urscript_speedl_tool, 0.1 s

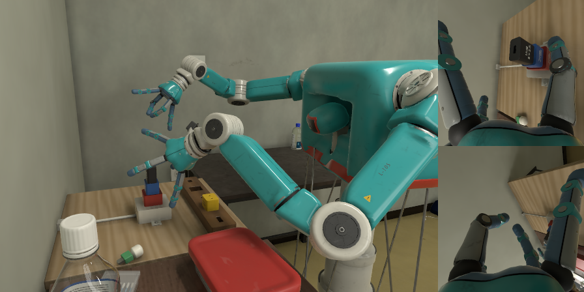R -222 147 997, -63 69 -35, 59 13 -80, 12, tips 0 -13 123, 92 0 112, 0 13 123, -94 0 111. L -154 239 700, -77 53 36, 51 17 84, 126, tips 0 73 123, 96 0 109, 0 -73 123, -96 0 108. Base. Camera 383, 0 25 97, 100 -1 0

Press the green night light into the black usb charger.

speedl(in_tool([-0.002, 0.014, 0.002, 0.00, 0.00, 0.00]), a=5) # right
rq_move(230) # right
set_thumb([0.000, 0.000, 0.000]) # right
set_index([0.000, 0.000, 0.000]) # right
set_middle([0.000, 0.000, 0.000]) # right
set_ring([0.000, 0.000, 0.000]) # right
speedl(in_tool([-0.022, -0.017, -0.031, 0.13, -0.04, -0.08]), a=5) # left
rq_move(0) # left
set_thumb([0.000, 0.000, 0.000]) # left
set_index([0.000, 0.000, 0.000]) # left
set_middle([0.000, 0.000, 0.000]) # left
set_ring([0.000, 0.000, 0.000]) # left
set_base([0.005, 0.001, -0.01])
